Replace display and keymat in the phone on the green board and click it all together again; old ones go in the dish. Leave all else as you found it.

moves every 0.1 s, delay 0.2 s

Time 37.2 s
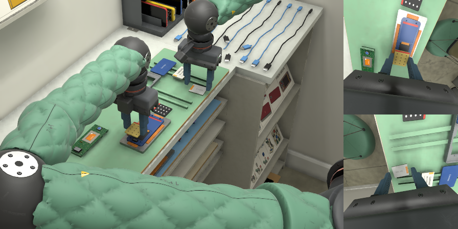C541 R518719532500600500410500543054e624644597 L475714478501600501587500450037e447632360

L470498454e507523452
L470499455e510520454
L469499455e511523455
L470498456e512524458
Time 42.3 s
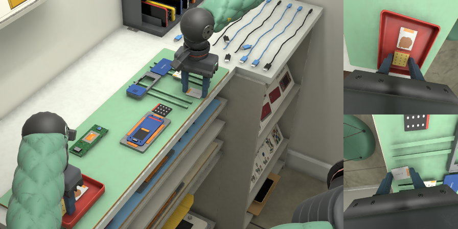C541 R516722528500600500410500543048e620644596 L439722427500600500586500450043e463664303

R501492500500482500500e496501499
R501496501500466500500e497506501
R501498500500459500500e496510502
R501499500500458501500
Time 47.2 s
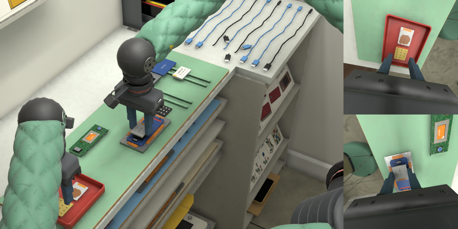C541 R480717483500600500413500550035e571634567 L439713427500600500586500450043e463662303

hold
R501502501
R502504501
R502505501
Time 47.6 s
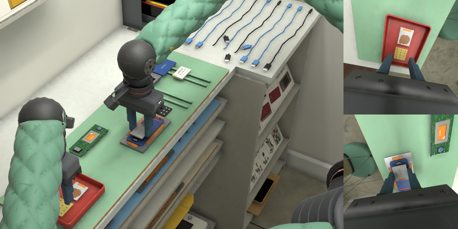C541 R480717483500600500414500551035e571634567 L439713427500600500586500450043e463662303

R501503500
hold
hold
R501499500500500500510
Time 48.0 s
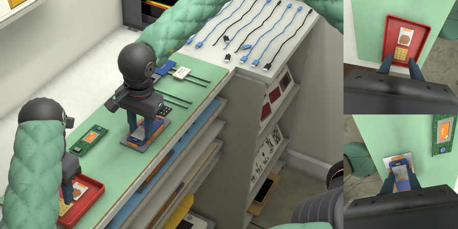C541 R480720484500600500414500550035e571635567 L439713427500600500586500450043e463662303

R501499500500500500509
hold
hold
hold
hold
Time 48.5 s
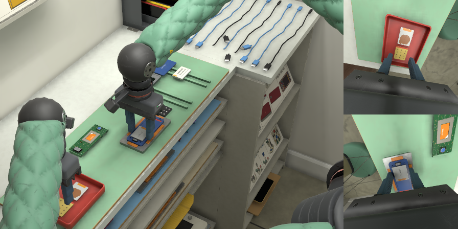C541 R480720484500600500414500550044e571635567 L439713427500600500586500450043e463662303

R502498500
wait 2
R501498500
R501497500
R501490500
R502484502500500500510
R508483513
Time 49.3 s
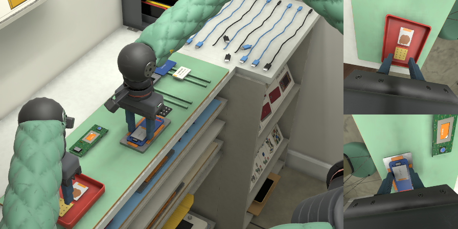C541 R480720484500600500414500550044e571635567 L439713427500600500586500450043e463662303

R514488526500501500500
R519493538500502500500
R522498545500503500500e531503523
R523502546500503500500e533505524
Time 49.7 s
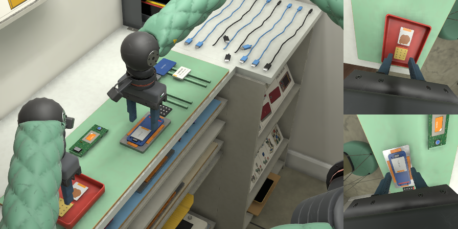C541 R483714489500600500414500551054e576633570 L439713427500600500586500450043e463662303

R520505541500503500500e528508521
R514511527
R508515514
R503510504
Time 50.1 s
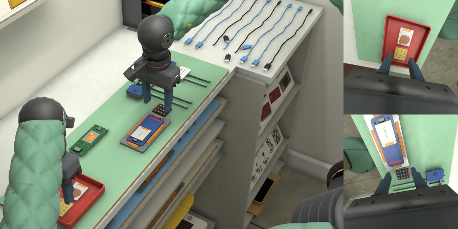C541 R491715507500600500416500554054e591634580 L439713427500600500586500450043e463662303

hold
hold
hold
hold
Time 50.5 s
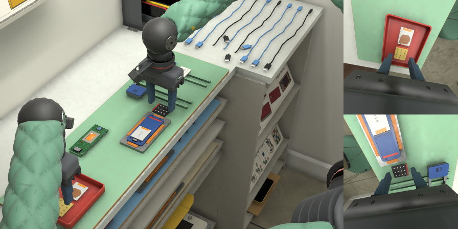C541 R492719510500600500416500555054e593636583 L439713427500600500586500450043e463662303

R501503500
R501506499
R501507499
R501506499500500500481
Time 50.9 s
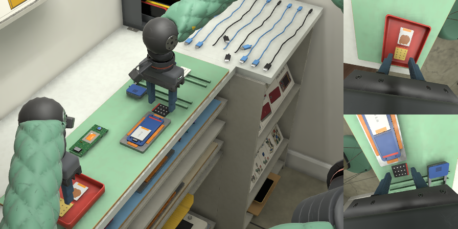C541 R493720511500600500416500555054e593636583 L439713427500600500586500450043e463662303

hold
R502500500
hold
hold
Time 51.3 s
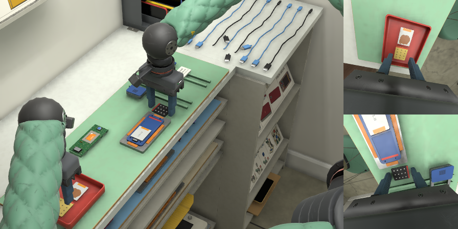C541 R493723510500600500416500555054e592638583 L439713427500600500586500450043e463662303

hold
hold
hold
R501498500
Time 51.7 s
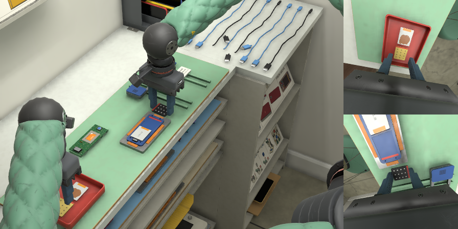C541 R493723510500600500416500555043e592638583 L439713427500600500586500450043e463662303

R501493500
R500488500
R495488500
R486491500
R471495501e476504487
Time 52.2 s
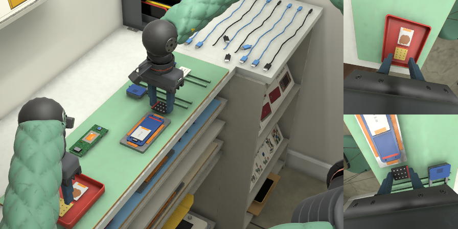C541 R492720510500600500416500555043e592637583 L439713427500600500586500450043e463662303

R461498501e469507483
R463502501e470510484
R474506501
R487508501
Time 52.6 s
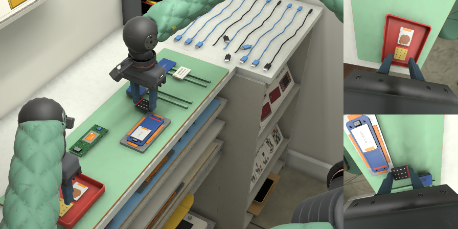C541 R479719510501600500416501555043e585637578 L439713427500600500586500450043e463662303

R497508500500500501510
R501505500500500501505
hold
hold
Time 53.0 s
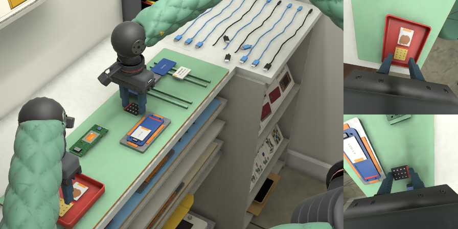C541 R474723511500600500416500555053e580640576 L439713427500600500586500450043e463662303

R501497500
R502494500
R502491500
R502488500
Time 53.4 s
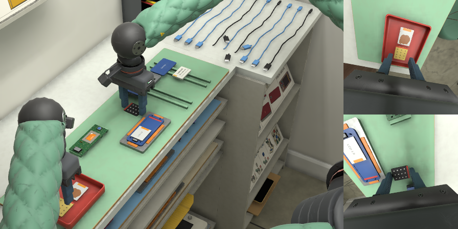C541 R474723511500600500416500555048e579640576 L439713427500600500586500450043e463662303

R501488500500497500500
R501491500500483500500
R502496500500467500500e495512501
R502499500500458500500e495513501
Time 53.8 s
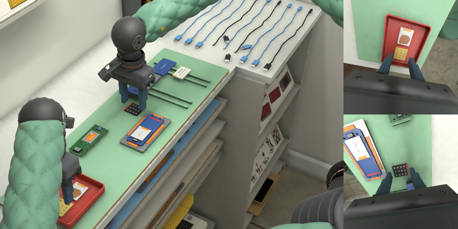C541 R474718511500600500414500551048e580639576 L439713427500600500586500450043e463662303

R502499499500457500500
R503499499500457500500
R503499499500457500500
R502498499500457500500e495514501
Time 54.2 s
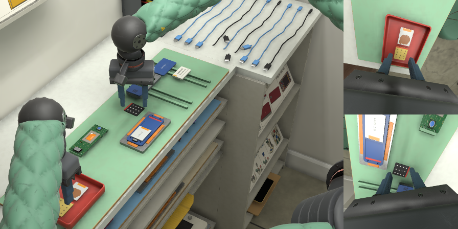C541 R474718511500600500400500494048e580642577 L439713427500600500586500450043e463662303

R502498500500457500500
R502499499500457500500e496512501
R503499499500460500500
R502498500500474500500
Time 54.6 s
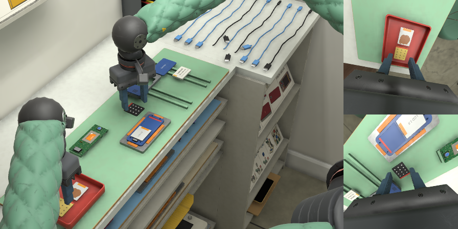C541 R475718510500600500423500437048e580647578 L439713427500600500586500450043e463662303

hold
hold
hold
R502504500
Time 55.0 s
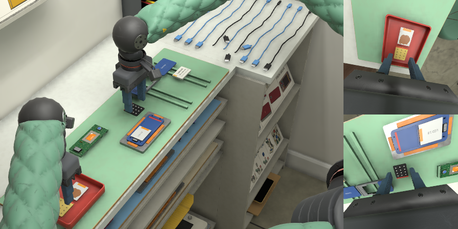C541 R475718510500600500445500416048e580649579 L439713427500600500586500450043e463662303

R502509500
R502510500
R502507500
R502504500
hold
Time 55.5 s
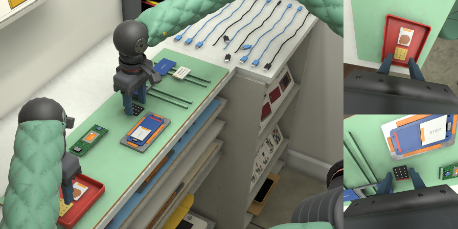C541 R475721510500600500445500416048e580651580 L439713427500600500586500450043e463662303

R501498500
R501498500500499501481
hold
R501499500500500500500
hold
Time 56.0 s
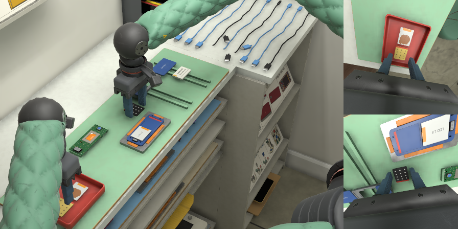C541 R475723510500600500446500416048e580652580 L439713427500600500586500450043e463662303

hold
R501500500
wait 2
R501490500
R502481499500502500500e497493496
R504477496500511500500e498487495
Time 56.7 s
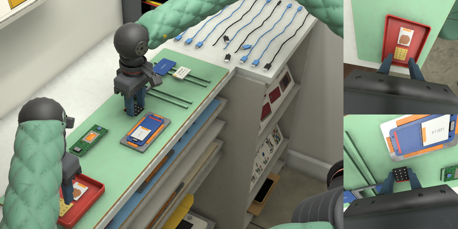C541 R475723510500600500446500416037e580652580 L439713427500600500586500450043e463662303

R507480491500522500500e497486494
R509485486500534500500e497486494
R511491483500542500500
R511496483500544500500
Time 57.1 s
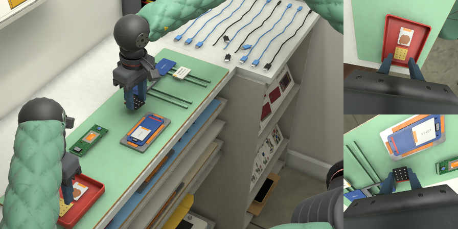C541 R476716508500600500433500426037e581646579 L439713427500600500586500450043e463662303

R512498482500545500500
R512499482499544500500e495488492
R512499482500545500500
R511501483500545500500
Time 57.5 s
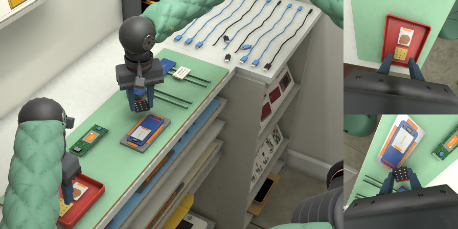C541 R480714501500600500402500479037e580640576 L439713427500600500586500450043e463662303

R510504484500541500500
R507508490500527501500
R505509495500512501500
R503505498
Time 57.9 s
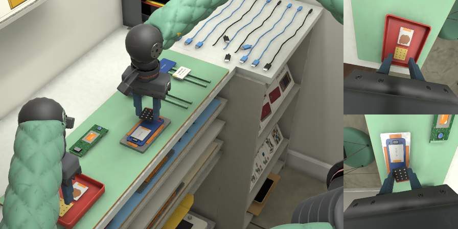C541 R484715494500600500409500540037e580634573 L439713427500600500586500450043e463662303

R501501499500501500500
hold
hold
R502501500
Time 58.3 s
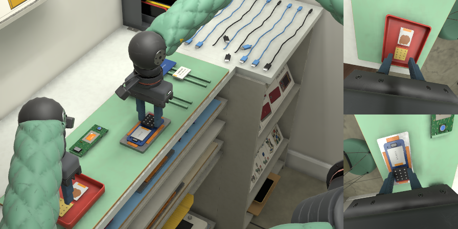C541 R485718493500600500414500550037e579634573 L439713427500600500586500450043e463662303

R502504500
R501505500
R501503500
R501501500
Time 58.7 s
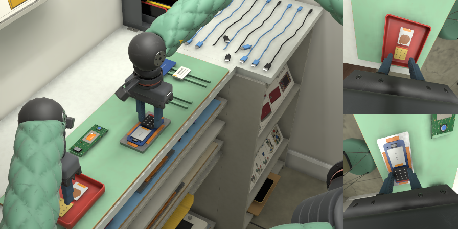C541 R485719492500600500414500550037e579634573 L439713427500600500586500450043e463662303

hold
hold
hold
R501499500500500500510
R501499500500500500509
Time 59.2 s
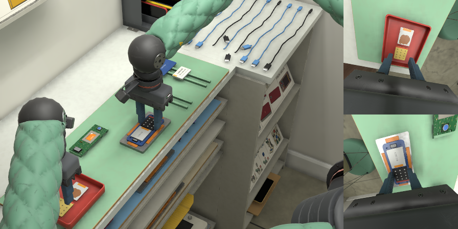C541 R485720492500600500414500550037e578635573 L439713427500600500586500450043e463662303

hold
hold
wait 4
R502490500e498497497 L501494500
R503481502e502494499 L502491502500500500507
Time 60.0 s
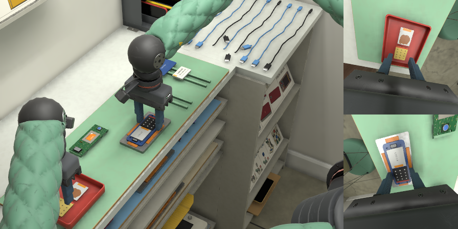C541 R485720492500600500414500550046e578635573 L439713427500600500586500450043e463662303

R508479512e510494505 L504493514
R515486524e519499513 L505497528
R522493536e528503520 L506500540
R526497543e534506523 L507501546
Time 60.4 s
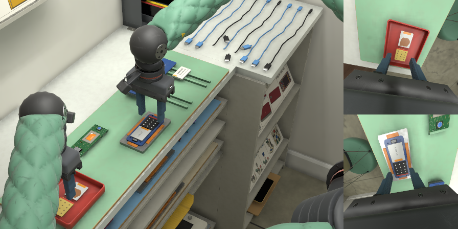C541 R486715494500600501413500550046e581632574 L439711429500600500586500450050e461660305

R528498545e537506523 L508501550
R527499541e535508521 L507501549
R522498535e528507516 L507500549
R517498526e521507512 L507501549501501500500
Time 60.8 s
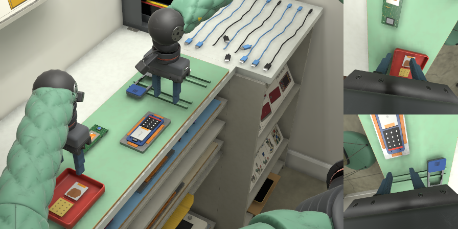C541 R497713513500600500414500550046e597632583 L442712450500600500586500450050e454651322

R510498515e510505506 L507503546
L506506540
L505509528
L503511514
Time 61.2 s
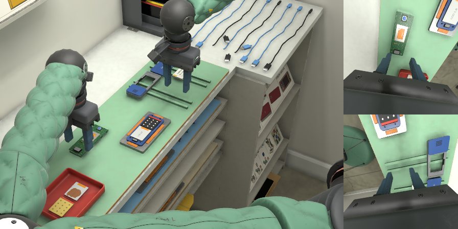C541 R503713523500600500413500550046e608634589 L444714470501600500586499449050e448644342

L502507504
hold
hold
hold
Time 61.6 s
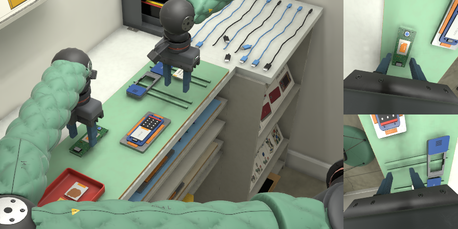C541 R503713523500600500413500550046e608633589 L445718476501600500586500449050e445644350

hold
hold
L501503500
L501506499e498502507
L500508499e498502507
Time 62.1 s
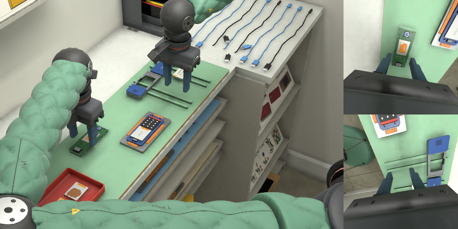C541 R503713523500600500414500550046e608633589 L445718476500600500586500449050e445644351

L500506499
hold
hold
L502498500500500500497
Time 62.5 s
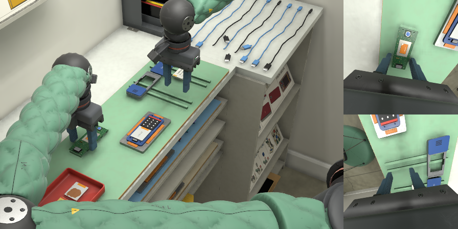C541 R503713523500600500414500550046e608633589 L445722476500600500586500449050e445644351

hold
hold
L501498500500500500497
hold
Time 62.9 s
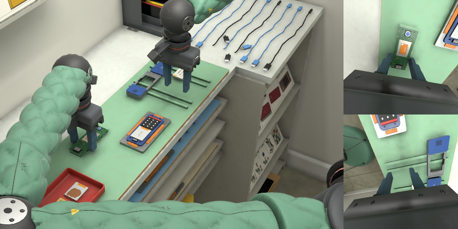C541 R503713523500600500414500550046e608633589 L445722475501600500586500449047e445644351

L501498500500500501497
hold
L502499500500500500497
hold
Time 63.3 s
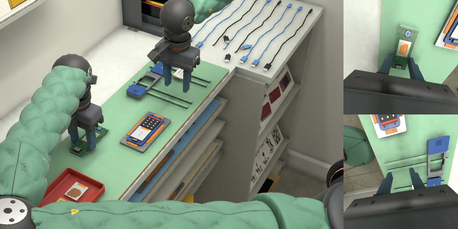C541 R503713523500600500414500550046e608633589 L445722475500600500586500449042e445644351

L501499500
hold
hold
hold
L501489500500500500490
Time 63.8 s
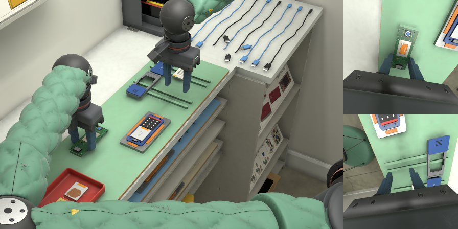C541 R503713523500600500414500550046e608633589 L445722475501600500586500449041e445644351

L503480500
L514477503
L527482506e500490512
L540488509e500488518
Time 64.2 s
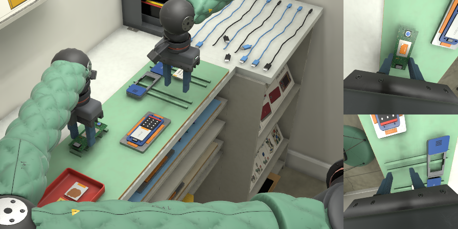C541 R503713523500600500414500550046e608633589 L445717476501600500586500449041e446644350

L546493511
L542498509
L534498508
L519498504
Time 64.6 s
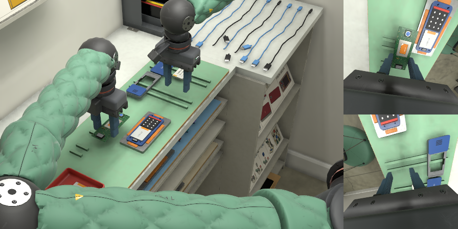C541 R503713523500600500414500550046e608633589 L461713479500600500586500449041e446639354

L508498501
hold
hold
R502495500 L501495500
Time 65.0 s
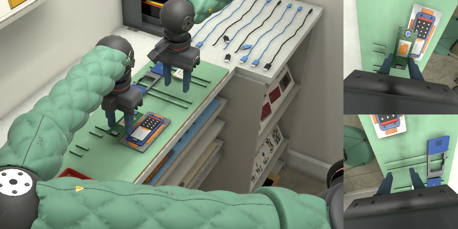C541 R503713523500600500413500550046e608633589 L468713481501600500586500449041e446638358

R500492501500500500512 L503493501
R490494506 L513496503e500495512
R478499512 L525501505
R469502517 L529505507
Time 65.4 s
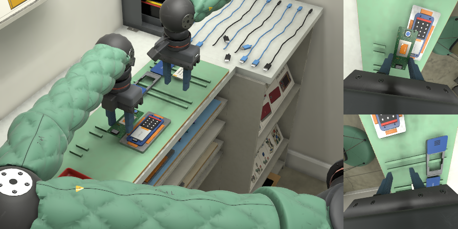C541 R502711523500600500414500550046e608633588 L468712481501600500586500449041e446637358

R464503519500501500500 L526508507
R465504518e476511493 L517508504
R469504517e477509492 L509508501
R478505512500500501500 L504504500
